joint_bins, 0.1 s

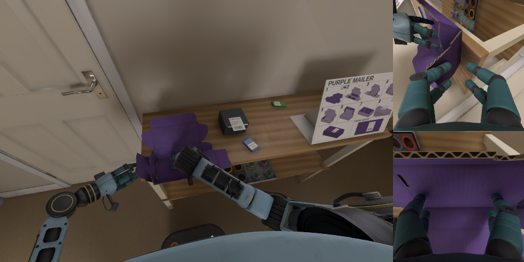R joints 9 10 -48 109 -8 -89 -41, 425 -29 823, 47 0 -88, 0 100 0, 112, tips 19 -66 131, 19 66 131, -19 66 131, -19 -66 131. L joints -27 21 9 116 79 -58 -89, 395 183 855, 51 -72 -46, 0 54 -84, 24, tips 19 21 131, 19 -20 131, -19 -21 131, -19 21 131. Torso joints 732. Base. Head -12 53. Camera 121 -13 1425, 59 -12 -80, -20 -98 0

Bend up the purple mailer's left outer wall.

128 128 128 128 128 128 128 233 128 128 128 128 128 128 128 128 128 128 128 128 141 133 120 122 129 116 135 60 128 128 128 128 128 128 128 128 128 128 128 128 127 128 128 128 128 128
